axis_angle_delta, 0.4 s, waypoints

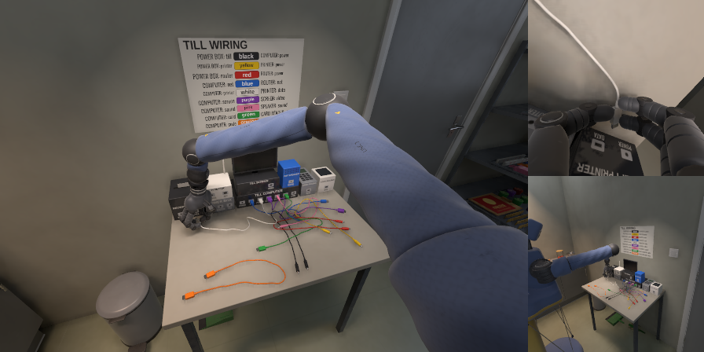R 859 47 832, 8 14 -99, -47 88 9, 6, tips 0 -14 158, 15 12 160, -15 16 161. Base. Head -17 32. Camera 143 -28 1495, 81 -25 -54, -29 -96 0

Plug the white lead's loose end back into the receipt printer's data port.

position: 1.8 0.9 0.2; rotation: 0.61 0.11 -0.78 30.8; gripper: 0.0; thumb: 0.0 1.0 -0.6; index: 0.0 -0.9 -0.5; middle: 0.0 -1.1 -0.7
base: 0.0 0.0 0.1
